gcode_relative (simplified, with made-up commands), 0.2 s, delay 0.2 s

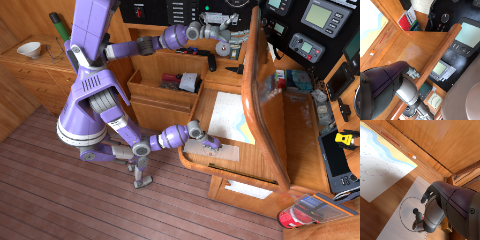R 497 -408 20, 0 0 -100, 76 -65 0, 16, tips 17 25 106, 17 69 107, 6 43 74, -10 40 66. L 745 -192 594, 42 -70 58, -63 24 74, 96, tips 15 12 123, 21 -100 126, 4 -106 125, -13 -107 121. Camera 140 -800 958, 24 57 -78, 88 -46 -6

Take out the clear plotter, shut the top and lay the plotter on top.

T1 G91 G1 X0.7 Y-0.2 Z-8.7 A0.0 B0.0 C0.0 S15.8
